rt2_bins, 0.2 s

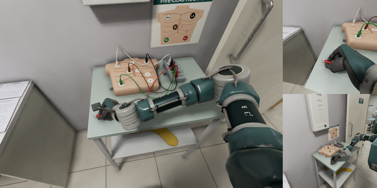R 464 112 13, 4 62 -78, 100 -5 1, 0, tips 18 35 124, 16 57 125, 7 44 72, -10 41 63, -21 39 57. Base. Head -10 50. Camera 128 -16 529, 63 -11 -77, -17 -99 0

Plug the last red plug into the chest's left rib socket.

0 128 128 132 128 128 128 255 128 128 128 128 128 128 128 128 126 128 128 127 128 128 126 128 128 128 128 128
